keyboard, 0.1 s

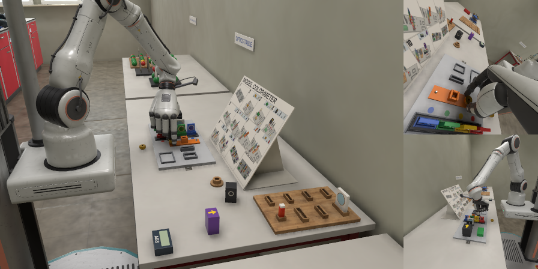R -124 552 1236, -1 100 0, -4 0 -100, 3, tips 9 49 177, 33 83 179, 9 63 99, -14 59 88, -31 58 80. Base. Camera 592, 0 40 92, 100 1 0

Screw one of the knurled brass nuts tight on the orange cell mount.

> x3 thumb 2 0 0 index -2 0 0 middle 0 0 1
